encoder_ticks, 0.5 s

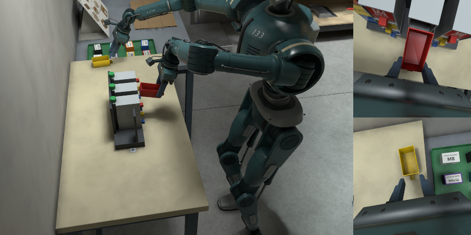R joints 75 54 -91 47 -78 46 -19, 628 -515 943, 50 6 -87, 12 -99 0, 38. L joints 104 -1 -113 94 81 -67 -83, 453 -69 1010, 35 0 -94, -1 -100 0, 48. Torso joints 479. Base. Camera 584 1057 1875, -13 -73 -67, -98 18 0
2899,2665,1018,2583,1162,2567,1826,38,3230,2041,758,3114,2970,1283,1102,48,479,0,0,2048

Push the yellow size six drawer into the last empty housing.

2899,2665,1018,2583,1162,2567,1827,38,3216,2046,769,3070,3003,1281,1046,38,479,0,0,2048
